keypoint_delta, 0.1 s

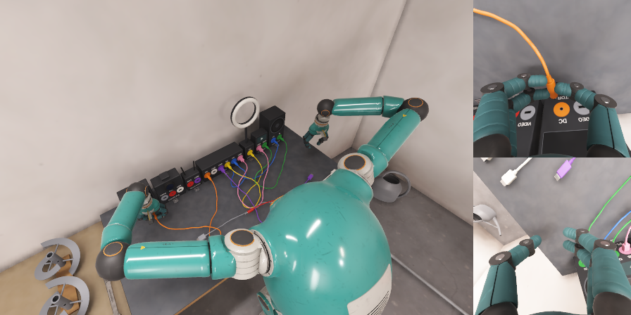R 330 850 895, -2 99 13, -99 0 -16, 34, tips 0 -26 146, 12 25 146, -12 25 147. L -409 939 564, -4 99 15, -94 1 -34, 6, tips 0 11 129, 12 -14 129, -12 -10 131. Base. Camera 994, -4 72 69, 100 6 0

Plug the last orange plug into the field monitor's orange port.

R500500500505500501496500499t500500500i500499501m500500500 L495504506505500503494500499t500487491i500508496m500514493
